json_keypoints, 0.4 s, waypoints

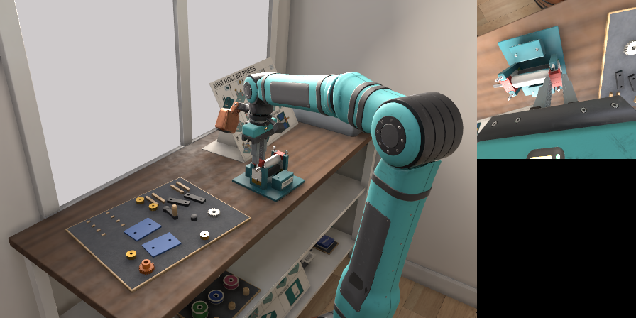R 428 -312 113, 0 0 -100, 30 95 0, 20. Camera 32 795 740, 34 -81 -47, -92 -39 2
{"arm": {"points": [428.2, -311.4, 232.7, 421.7, -330.8, 112.8, 434.0, -292.3, 112.7]}}

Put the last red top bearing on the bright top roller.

{"arm": {"points": [428.2, -311.6, 223.0, 424.8, -321.4, 103.0, 430.9, -302.0, 103.0]}}
